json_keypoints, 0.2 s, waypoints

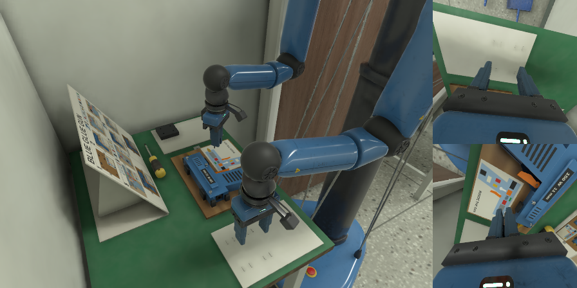R 401 -127 874, 0 -1 -100, 73 68 -1, 8. L 446 215 863, 0 0 -100, 99 12 0, 56. Base. Camera 661 542 1432, -28 -73 -62, -93 37 -1
{"right": {"points": [400.3, -125.4, 994.3, 390.5, -136.5, 874.4, 410.8, -117.5, 874.2]}, "left": {"points": [446.1, 214.8, 983.2, 483.5, 219.4, 863.1, 408.0, 210.5, 863.3]}, "base": [0.0, 0.0, 0.000]}

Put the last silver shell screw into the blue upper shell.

{"right": {"points": [380.3, -76.5, 994.0, 373.8, -84.5, 874.0, 386.5, -69.0, 874.0]}, "left": {"points": [445.6, 215.4, 983.5, 483.4, 219.6, 863.5, 407.9, 210.4, 863.5]}, "base": [0.6, -0.4, 0.000]}
